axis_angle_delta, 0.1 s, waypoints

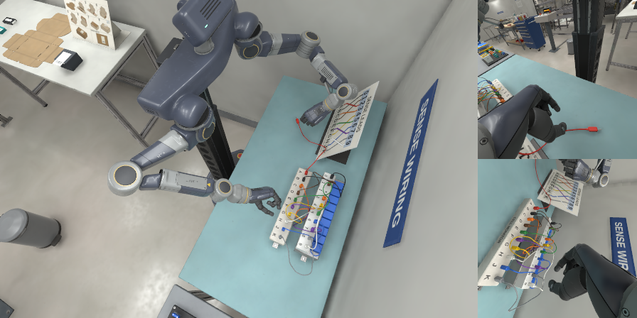R 421 -327 245, 68 -29 -67, 38 92 -1, 9, tips 15 30 124, 15 65 125, 6 43 74, -10 40 66, -21 39 60. L 381 171 154, -29 22 -93, 53 85 3, 14, tips 15 -27 124, 15 -67 126, 6 -43 74, -10 -40 66, -21 -39 60. Base. Camera 514 -567 1222, -28 35 -89, 90 43 -12

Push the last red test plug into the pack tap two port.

right position: 0.0 -0.1 0.0; rotation: 0.06 -0.46 -0.89 0.3; gripper: 1.0; thumb: 0.0 0.0 0.0; index: 0.0 0.1 0.0; middle: 0.0 0.0 0.0; ring: 0.0 0.0 0.0; little: 0.1 0.0 0.1
left position: -0.3 0.7 -0.8; rotation: 0.37 0.88 -0.31 7.1; thumb: 0.0 0.0 0.0; index: 0.0 0.0 0.0; middle: 0.0 0.0 0.0; ring: 0.0 0.0 -0.1; little: 0.0 0.0 0.0
base: 0.0 0.0 0.0
